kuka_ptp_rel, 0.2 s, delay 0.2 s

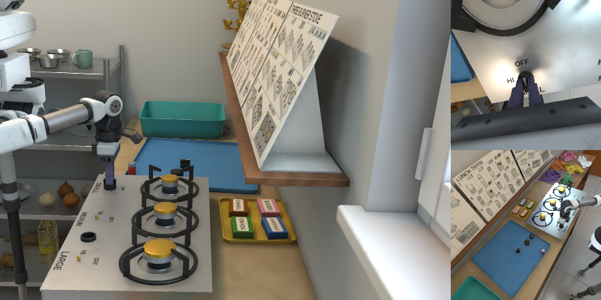R joints 94 93 -75 141 -77 96 -132, 515 -119 95, 0 0 -100, 1 -100 0, 11. Torso joints 579. Base. Camera 767 -1458 667, 5 94 -33, 100 -4 5

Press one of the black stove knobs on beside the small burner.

PTP_REL {A1 -0.01, A2 -0.01, A3 -0.06, A4 -0.01, A5 -0.09, A6 -0.05, A7 -0.09}
GRIP(50.6)
